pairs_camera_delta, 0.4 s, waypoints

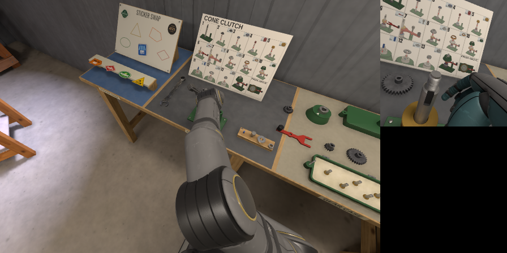R 83 -98 694, -26 21 94, 79 -51 34, 37, tips 12 5 105, 13 74 106, 6 36 62. Base. Camera 1459, 0 -55 -83

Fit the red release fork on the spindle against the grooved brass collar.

position x=+34 y=+6 z=-6 rotation rx=-2.7 ry=+6.4 rz=+6.4 grip=-1 thumb thumb_x=+0 thumb_y=+1 thumb_z=+0 index index_x=+0 index_y=+0 index_z=+0 middle middle_x=+0 middle_y=+1 middle_z=+0 | base forward=+0 left=+0 turn_left=+0.0
